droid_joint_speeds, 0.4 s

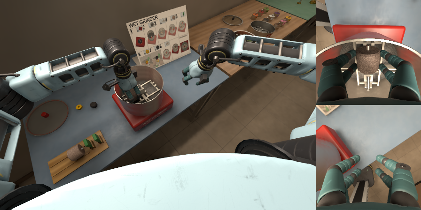R joints 92 68 -95 127 -107 78 -20, 449 -237 205, 30 0 -95, -16 -99 -5, 34, tips 18 -25 131, 19 25 131, -19 25 131, -19 -25 131. L joints 79 26 -86 97 -100 90 97, 452 51 162, -1 0 -100, 90 44 -1, 49, tips 19 32 130, 19 -34 131, -19 -33 131, -19 32 131. Torso joints 804. Base. Camera 119 -14 626, 47 -9 -88, -19 -98 0

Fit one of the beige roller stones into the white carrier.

[0.00, 0.00, 0.00, 0.00, 0.00, 0.00, 0.00, 0.69, 0.000, 0.000, 0.000, 0.000, 0.000, 0.000, 0.000, 0.000, 0.000, 0.000, 0.000, 0.000, -0.01, 0.01, 0.00, 0.00, -0.01, -0.01, -0.01, 0.69, 0.000, 0.000, 0.000, 0.000, 0.000, 0.000, 0.000, 0.000, 0.000, 0.000, 0.000, 0.000, 0.000, 0.000, 0.000, 0.000]
